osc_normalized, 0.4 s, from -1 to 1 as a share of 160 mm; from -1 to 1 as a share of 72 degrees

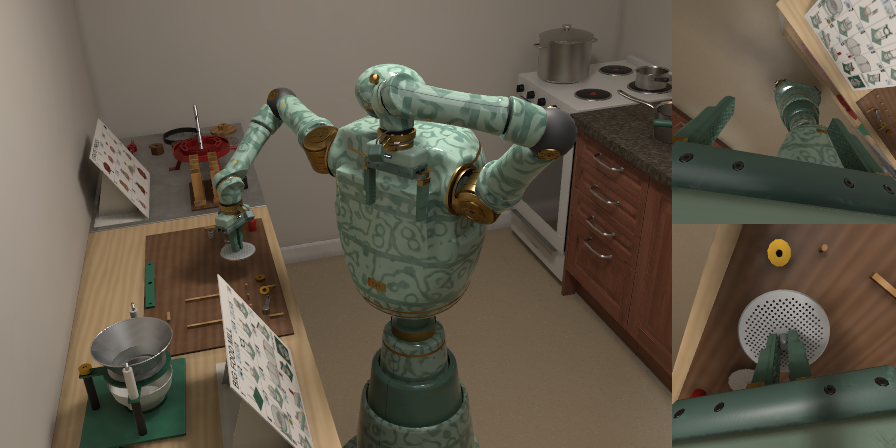R 154 -543 99, 0 0 -100, 99 17 0, 11. L 355 233 545, 7 0 -100, 0 -100 0, 110. Base. Camera 1317 1009 1168, -63 -62 -47, -67 74 -6

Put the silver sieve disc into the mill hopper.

[0.712, 0.102, 0.263, 0.005, -0.002, 0.009, 1.00, 0.000, 0.000, 0.000, 0.000, 0.000, 0.000, -1.00, 0.000, 0.000, 0.000]
